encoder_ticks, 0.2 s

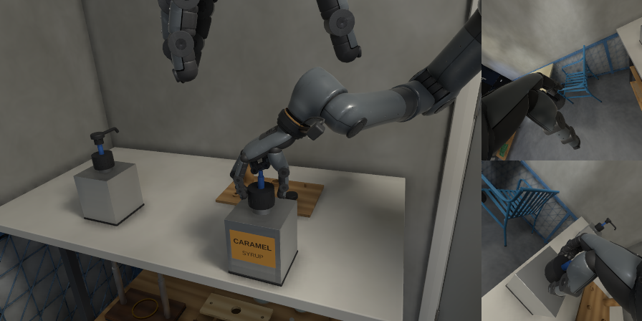R joints 2 43 -24 119 8 -76 56, 525 -279 981, 1 -1 -100, 96 -29 2, 58, tips 17 9 124, 27 83 125, 6 83 125, -14 42 56. L joints 68 52 -42 119 57 -100 68, 570 87 1291, 0 0 -100, -100 0 0, 96, tips 17 13 122, 29 -106 123, 6 -107 125, -18 -107 121. Torso joints 796. Base. Camera 620 357 1322, -8 -92 -39, -99 12 -6
2069,2532,1771,3400,2142,1184,2681,58,17,9,124,27,83,125,6,83,125,-14,42,56,2817,2642,1566,3404,2694,907,2820,96,17,13,122,29,-106,123,6,-107,125,-18,-107,121,796,0,0,2048

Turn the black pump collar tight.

2051,2644,1800,3411,2354,1360,2427,57,17,11,124,27,84,125,6,83,125,-14,40,62,2817,2642,1566,3403,2694,907,2819,96,17,13,122,29,-106,123,6,-107,125,-18,-107,121,796,0,0,2048
